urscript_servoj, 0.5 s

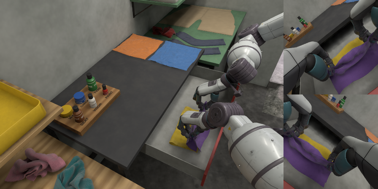R joints 67 19 -85 121 11 -98 80, 480 144 807, -1 0 -100, 99 15 -1, 0, tips 22 51 151, 30 69 155, 6 72 152. L joints 5 63 -10 133 29 -58 40, 482 325 808, 0 0 -100, -99 15 0, 0, tips 23 -53 151, 30 -71 154, 6 -68 153. Torso joints 483. Base. Camera 352 871 1560, 41 -61 -68, -86 -50 -7
servoj([1.1719, 0.3294, -1.4765, 2.1184, 0.1839, -1.7068, 1.4033]) # right
rq_move(255) # right
set_thumb([0.022, 0.051, 0.151]) # right
set_index([0.030, 0.069, 0.155]) # right
set_middle([0.006, 0.072, 0.152]) # right
servoj([0.0786, 1.1059, -0.1714, 2.3239, 0.5040, -1.0128, 0.7067]) # left
rq_move(255) # left
set_thumb([0.023, -0.053, 0.151]) # left
set_index([0.030, -0.071, 0.154]) # left
set_middle([0.006, -0.068, 0.153]) # left
set_torso([0.483])
set_base([0.000, 0.000, 0.0000])

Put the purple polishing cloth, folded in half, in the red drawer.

servoj([1.1662, 0.3368, -1.4716, 2.0344, 0.1797, -1.6185, 1.3827]) # right
set_thumb([0.024, 0.067, 0.145]) # right
set_index([0.029, 0.052, 0.148]) # right
set_middle([0.006, 0.071, 0.152]) # right
servoj([0.1775, 1.0400, -0.2524, 2.2337, 0.4961, -1.0033, 0.6493]) # left
set_thumb([0.024, -0.068, 0.144]) # left
set_index([0.029, -0.056, 0.148]) # left
set_middle([0.007, -0.063, 0.151]) # left
